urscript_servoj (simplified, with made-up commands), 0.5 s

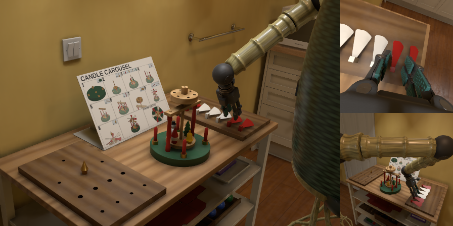R joints 109 76 31 115 59 78 -26, 487 -613 87, -14 -49 -86, -97 26 0, 38. Torso joints 826. Base. Camera 143 893 752, 36 -84 -41, -91 -41 6
servoj([1.9105, 1.3214, 0.5342, 2.0060, 1.0326, 1.3670, -0.4533])
rq_move(169)
set_torso([0.826])
set_base([0.000, 0.000, 0.0000])

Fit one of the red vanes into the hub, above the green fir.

servoj([1.8542, 1.3079, 0.5624, 1.9888, 1.0171, 1.3355, -0.4379])
rq_move(191)
set_base([0.000, 0.000, 0.0002])
